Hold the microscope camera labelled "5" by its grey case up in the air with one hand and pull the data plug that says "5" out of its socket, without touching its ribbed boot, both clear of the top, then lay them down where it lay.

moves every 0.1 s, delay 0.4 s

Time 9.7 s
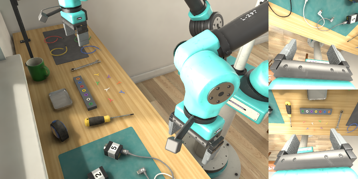C541 R446601440500600501437500578094 L534612330499600499438500578094

hold
R501502497499498500500 L499501501500501500500
R504506491498494500476 L496504503500503501460
R508513482496487499500 L493508506500507503460
R511519473494480499500 L489511508499510504460
R515524466492475499500 L486514510499513504460
R517528460491471499500 L484517513499515505500
R519530456490469499500 L483519513499516506500
R520531455490468498500 L482519514499517507500
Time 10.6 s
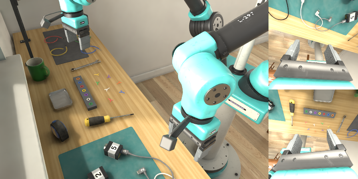C541 R449607432501600495424505564070 L531615332496600499446499584068

R519531456490467498500 L481519514500517507500
R519531456489468499500 L482518514500517506500
R520531456489468499500 L482519514499517506500
R520531457490467498500 L482519515499517506500
R520531457490468498500 L483518514499516506500
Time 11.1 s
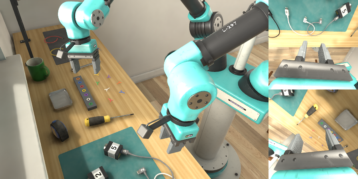C541 R459623409512597481401514509070 L521625340485599501474495597037

R521531456489468498500 L482518514499516507500
R520530458490468499500 L483517514500516507500
R518529461490470499500 L483518514500516506500
R517526464491473498500 L485516512499514505500
R515523469492476499500 L487514511499513504500
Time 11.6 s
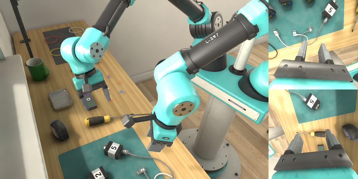C541 R470641384530592475416513447070 L511636348474597505507496600037

R512519475493480499500 L490510509500510504500
R509514481495485499500 L492508507500508503500
R506510487497490500500 L494505505500505502500
R504505493498495500500 L497503503500503501500
R501502497499498500500 L499502501
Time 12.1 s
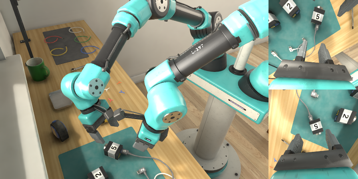C541 R479654366544587479453503412070 L504644355468594512533499594037

R500501499
L500500500
hold
hold
R501503500
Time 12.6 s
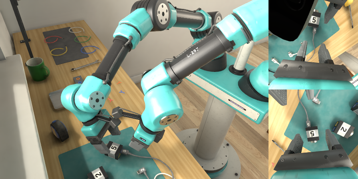C541 R481657362546587481462500407070 L502646356467593514538500592037

R502508500
R504514500
R505518500
R506519500
R505518501
R504515500
R503509500
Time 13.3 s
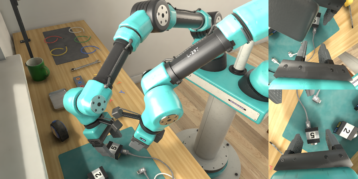C541 R482663362546587481462500408070 L502646356467593514538500592037

R502504500
hold
hold
R500500500500500499460
R500500500500500499460
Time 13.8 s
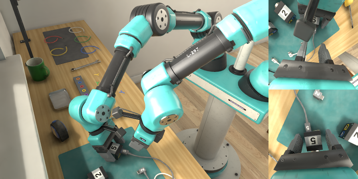C541 R484669362546587481462500408070 L502646356467593514538500592037

R500500500500500500460
R500499500500500501460
R500500500500500500460
R500500500500500500460
R499500500500500500490
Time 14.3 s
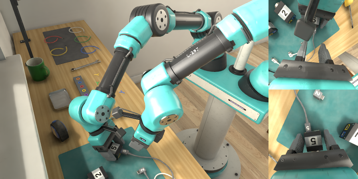C541 R485669362547586481462500408052 L502646356467593514538500592037

R500500500500500500490
R500500500500500500490
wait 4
R500490500 L498499501
R500479500 L495498503
R500469500500501500500 L493498505500500501500
R500465500 L492498505
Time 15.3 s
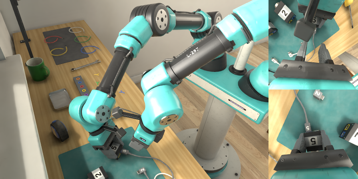C541 R485669362546587481462500408044 L502646356467593514538500592037

R500469500 L494498504
R500479500 L496499503
R500489499
L499499500
R500500500
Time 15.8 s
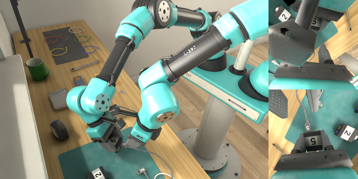C541 R484655362546587480461500408044 L499645358466593514538500592037

hold
L499501501
L496506502
L492511503
L489515503
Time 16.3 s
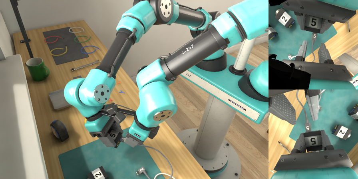C541 R484651362546586481461500408044 L498645359466593514538500592037

L489517504
L491513504
L494508503
hold
hold
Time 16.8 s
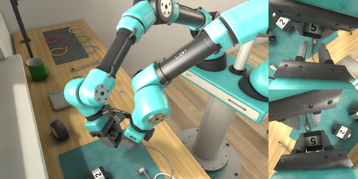C541 R484652362546586481461500408044 L494651360466593514538500592037

L500501500500500499464
hold
hold
hold
hold
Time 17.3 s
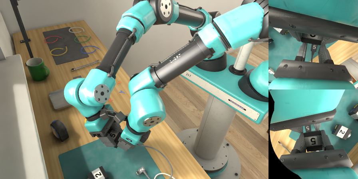C541 R484652362546587481461500408044 L492653361467593514538500592032

hold
L500500500500500500510
L500500500500500500505
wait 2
L501500500
L502499500
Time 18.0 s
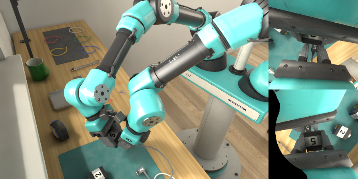C541 R484651362546587481461500408044 L492653361467593514538500593034

L503499500
L503499500500501501500
L503499500
hold
hold
